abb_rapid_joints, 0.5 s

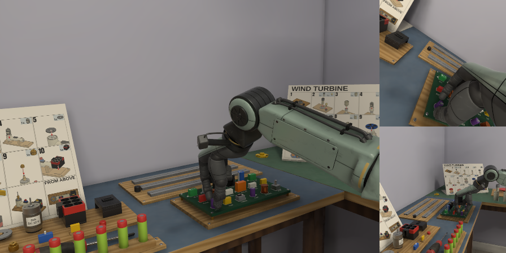R joints 13 -8 116 -14 -70 23, 513 -132 801, 6 -3 -100, 82 -57 7, 9, tips 19 36 149, 21 76 150, 9 52 81, -13 51 74. Torso joints 645. Base. Camera 130 513 1104, 56 -81 -18, -83 -56 -4
MoveAbsJ [13.1,-8.3,116.4,-14.4,-69.7,22.5], vmax, fine, tool0;
g_MoveTo 8.6;
Set_thumb [19.1,36.4,149.0];
Set_index [21.0,75.7,150.4];
Set_middle [8.5,52.5,81.4];
Set_ring [-13.3,50.7,73.6];
Set_torso [645.0];
Set_base [0.0,0.0,0.0];

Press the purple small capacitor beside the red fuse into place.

MoveAbsJ [11.6,-9.5,119.9,-17.5,-71.6,26.2], vmax, fine, tool0;
g_MoveTo 0.0;
Set_thumb [19.1,43.6,149.1];
Set_index [21.0,69.2,150.4];
Set_middle [8.3,52.5,89.6];
Set_ring [-13.3,48.7,78.6];
